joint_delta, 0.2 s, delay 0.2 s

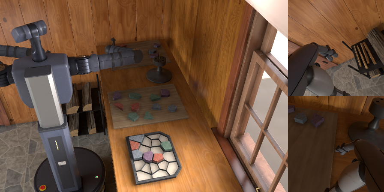R joints 69 87 -88 115 36 -86 151, 454 -548 894, 46 -11 -88, -22 -98 0, 96, tips 15 -10 124, 24 102 125, 6 104 125, -10 40 66, -21 39 59. L joints 94 33 -99 136 53 -97 112, 412 83 946, 0 0 -100, -99 -15 0, 85, tips 15 3 125, 24 -97 125, 6 -97 126, -10 -40 66, -21 -39 59. Torso joints 664. Base. Camera -1423 -239 2143, 74 -18 -64, -23 -97 0

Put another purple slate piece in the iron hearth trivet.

R500502500502500500501500t500500500i500502500m500500500r500500500l500500500 L500499500502500498502501t500500500i500500500m500500500r500500500l501500499 B616500495
